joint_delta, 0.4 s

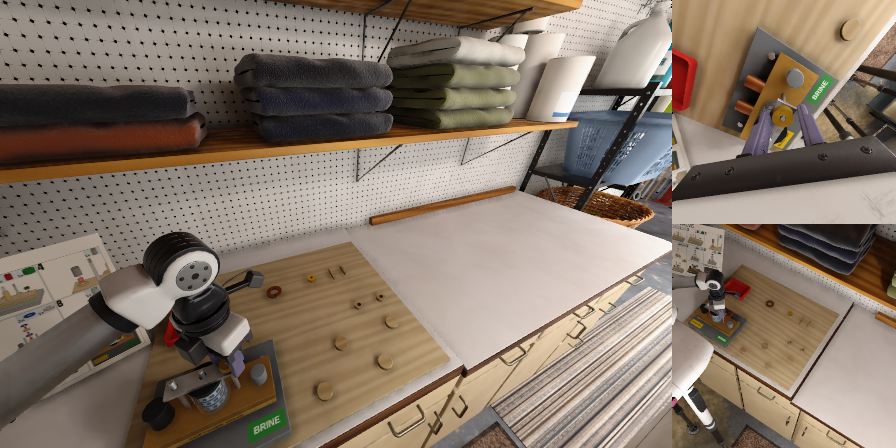R joints -80 94 62 138 66 105 165, 523 57 150, 0 0 -100, -73 -68 0, 37. Torso joints 675. Base. Camera 253 -35 557, 79 -33 -51, -39 -92 0

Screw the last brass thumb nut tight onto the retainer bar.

R532555478448457492398513 B500500500
